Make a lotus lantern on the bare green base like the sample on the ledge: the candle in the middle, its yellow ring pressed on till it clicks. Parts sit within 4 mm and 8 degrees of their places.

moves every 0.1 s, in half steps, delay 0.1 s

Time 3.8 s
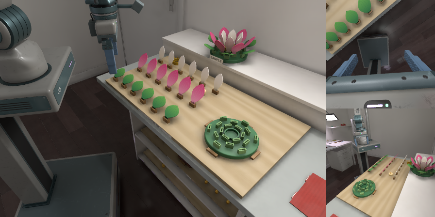C539 R462572398501600500515500401110e397456413

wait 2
R499500503 B500500499
B500500497
B500500496
R501500502500498500500 B500500494
R502500503 B500500493
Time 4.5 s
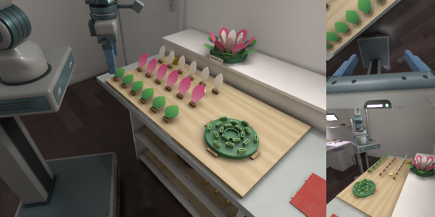C539 R462572398501600500515500401110e396456413

R502500506500498500500 B500500492
R500500507500498500500 B500500491
R501500509500498500500 B500500490
R502500511500496500500 B500500488
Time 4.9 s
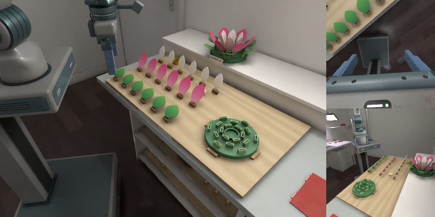C539 R462572397501600500514500401110e397456413

R502500513500496500500 B500500488
R503500515500496500500 B500500487
R504500517500496500500 B500500486
R505500518500494500500 B500500484
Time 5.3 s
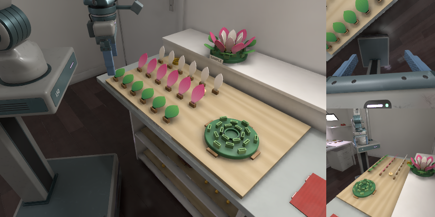C539 R461572397501600500513500401110e396456412

R503500519500494500500 B500500483
R503500519500494500500 B500500482
R503500522500494500500 B500500482
R504500524500492500500 B500500481
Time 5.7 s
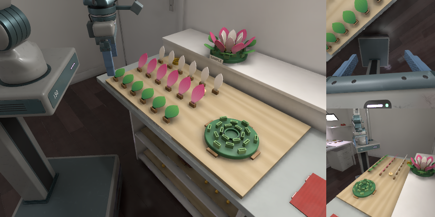C539 R461572396501600500512500401110e396456411

R505498526500492500500 B500500480
R505498526500492500500 B500500479
R505500526500492500500 B500500478
R506500527502492499500 B500500478
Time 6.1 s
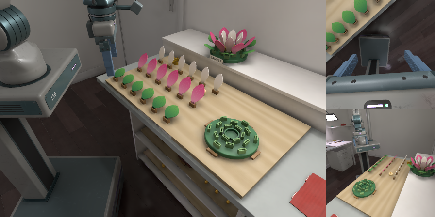C539 R461572395501600500512500401110e396456410

R505500530502492499500 B500500477
R505500530500492500500 B500500476
R505500530500492500500 B500500475
R506500532500490500500 B500500475
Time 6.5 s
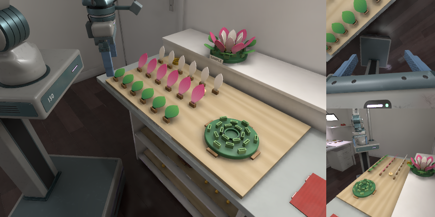C539 R461572395501600500511500401110e396456409

R506500532500490500500 B500500475
R506500534500490500500 B500500475
R506500534500490500500 B500500474
R506500534500490500500 B500500474
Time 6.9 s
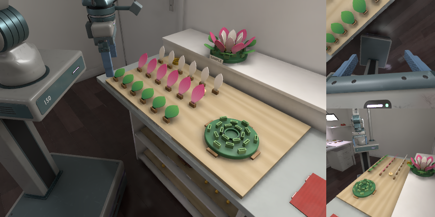C539 R461572395501600500511500401110e396456408

R506500534500490500500 B500500474
R507500533500490500500 B500500474
R507500536500490500500 B500500473
R506500534501490502500 B500500473
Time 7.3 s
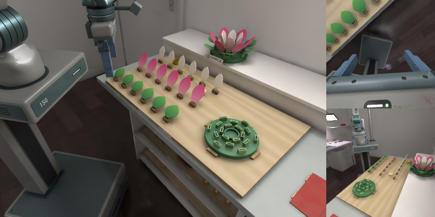C539 R461572394501600500511500401110e395456407

R506500534503490501500 B500500473
R507500536502488499500 B500500474
R507500536500488500500 B500500474
R507500536500490500500 B500500474
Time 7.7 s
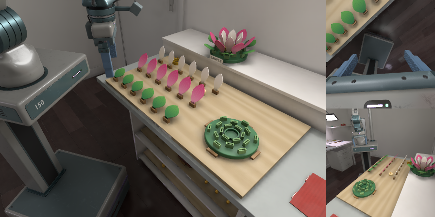C539 R461572394501600501511500401110e395456405

R507500536500490500500 B500500474
R506500534500490500500 B500500475
R506500534500490500500 B500500475
R506500534500490500500 B500500476
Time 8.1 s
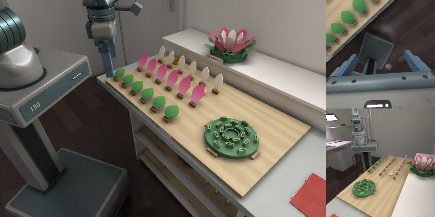C539 R461572394500600500511500401110e395456404

R507500533500490500500 B500500476
R506500532500490500500 B500500477
R506500532500490500500 B500500477
R505500533502490499500 B500500477
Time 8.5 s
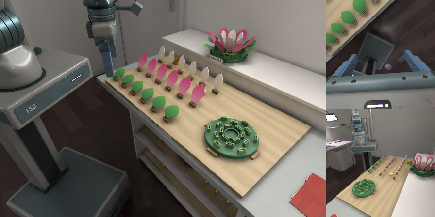C539 R461572395500600500511500401110e395456403

R505500533502492499500 B500500478
R505500530500492500500 B500500479
R507500529500492500500 B500500481
R506500527500492500500 B500500481
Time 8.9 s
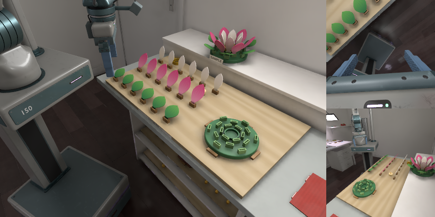C539 R461572395501600500512500401110e395456402

R503498527500492500500 B500500482
R503498527500492500500 B500500483
R505500526500492500500 B500500484
R505500523500492500500 B500500485
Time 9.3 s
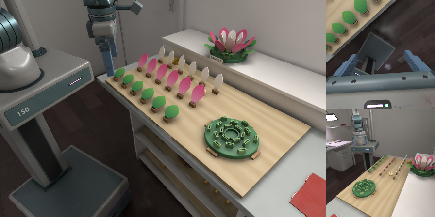C539 R461572396501600500512500401110e394456401

R504500521500494500500 B500500486
R504500521500494500500 B500500487
R503500519500494500500 B500500488
R502500518500494500500 B500500489
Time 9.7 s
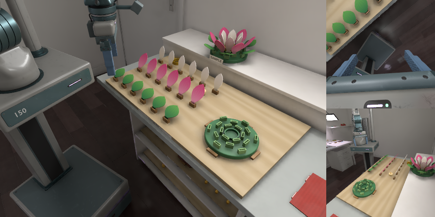C539 R462572396501600500513500401110e394456401

R503500515 B500500491
R503500515500496500500 B500500492
R503500515500496500500 B500500493
R500500512502496499500 B500500494
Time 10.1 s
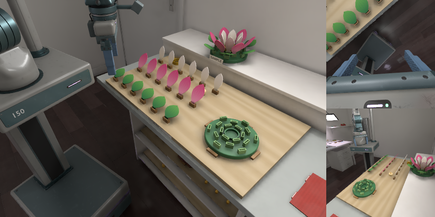C539 R462572397501600500513500401110e395456400

R501500509502496499500 B500500496
R502500506 B500500497
R502500506
hold
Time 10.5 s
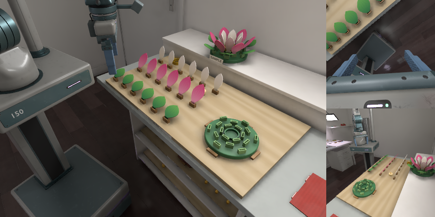C539 R462572398501600500515500401110e394456400

R498500504 B501500500
R496500505 B503500500
R493500507500498500500 B505500500
R490500507 B506500500
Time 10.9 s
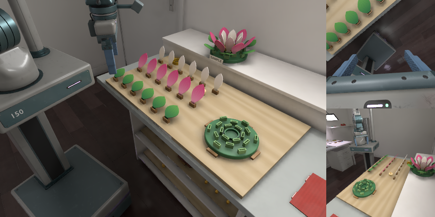C539 R462572398501600500514500401110e395456400

R487500509 B507500500
R484498513 B509500501
R483500514 B511500501
R481500515 B513500501
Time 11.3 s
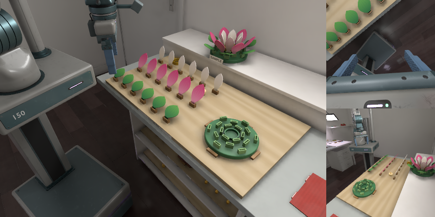C539 R461572398501600500515500401110e394456400

R479500516 B514500500
R478498517 B515500500
R474500519 B515500500
R474500519 B516500500
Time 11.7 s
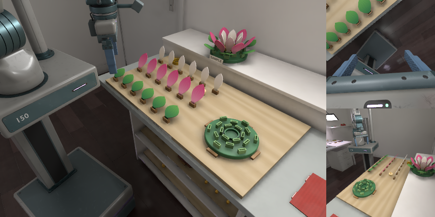C539 R462572399501600500515500401110e395455398

R473500520 B517500500
R473500520 B517500500
R473500520 B517500500
R473500520 B517500500
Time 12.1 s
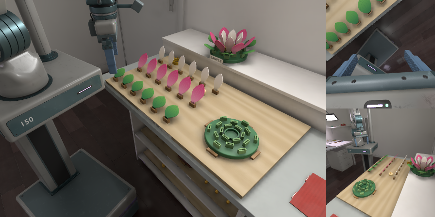C539 R462572399501600500515500401110e396454396

R473500520 B518500500
R474500519 B517500500
R474500519 B516500500
R474500519 B515500500
